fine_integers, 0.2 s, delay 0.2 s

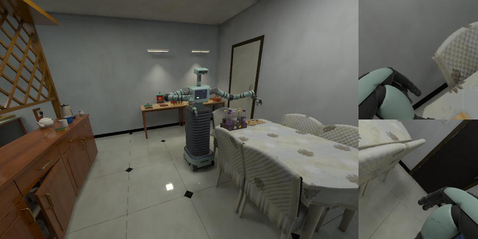R 467 -275 253, -1 0 -100, 100 0 -1, 81, tips 13 -10 103, 18 89 104, 3 90 105. L 407 733 249, 30 7 -95, -1 -100 -8, 28, tips 12 -11 104, 12 -67 105, 6 -37 62. Base. Camera 1753 -873 675, -90 29 -31, 32 95 -4
46724,-27492,25275,-22202,-22132,60,8060,1263,-1034,10330,1783,8898,10428,340,8962,10528,40712,73328,24932,-30299,298,-4575,2765,1229,-1148,10448,1231,-6690,10542,558,-3657,6213,0,0,0

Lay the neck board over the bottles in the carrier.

46739,-27463,25276,-22200,-22131,52,8060,1258,-1031,10331,1784,8896,10429,337,8960,10529,40701,73273,15434,-30299,312,-4588,2799,1238,-1200,10447,1233,-6715,10543,559,-3656,6221,1,-14,0
